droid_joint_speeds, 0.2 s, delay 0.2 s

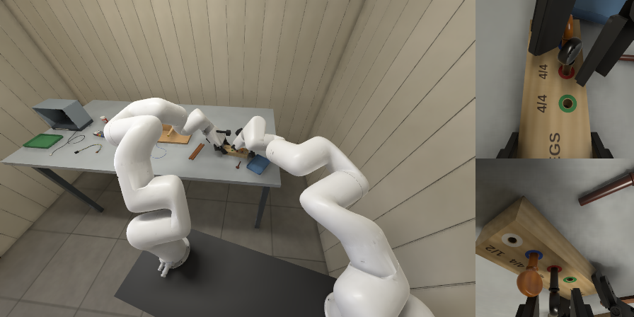R joints 50 53 -11 64 27 34 151, 628 228 81, 29 44 -85, -84 55 0, 28. L joints -29 36 23 98 29 56 -115, 638 310 32, 3 -61 -79, -100 -5 0, 55. Camera -26 24 706, 65 20 -73, 30 -95 0

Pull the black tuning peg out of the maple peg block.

[0.00, 0.00, 0.00, 0.00, 0.00, 0.00, 0.00, 1.00, 0.00, 0.00, 0.00, 0.00, 0.00, 0.00, 0.00, 0.55]
